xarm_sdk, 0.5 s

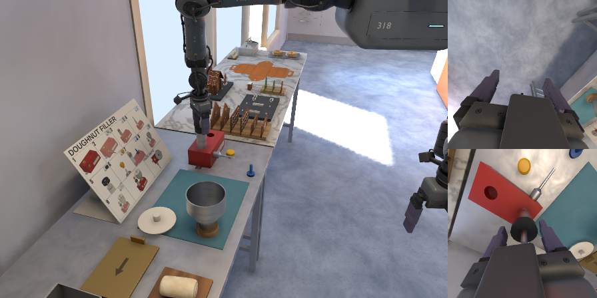R -153 -600 169, 0 0 -100, 86 51 0, 69. L 463 -5 270, 0 0 -100, 0 -100 0, 94. Base. Camera 1027 -455 827, -84 -4 -54, -5 100 0
right.set_servo_cartesian([-153.0, -599.6, 169.2, -180.0, -0.3, 120.4])
right.set_gripper_position(625)
left.set_servo_cartesian([463.2, -5.3, 270.4, -180.0, 0.0, 0.0])
left.set_gripper_position(850)
base.move(0.0, 0.0, 0.0)

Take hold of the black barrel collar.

right.set_servo_cartesian([-152.3, -600.7, 169.5, -179.8, -0.2, 120.4])
right.set_gripper_position(445)
left.set_servo_cartesian([463.4, -5.6, 270.4, -180.0, 0.0, 0.0])
base.move(0.0, 0.1, 0.0)
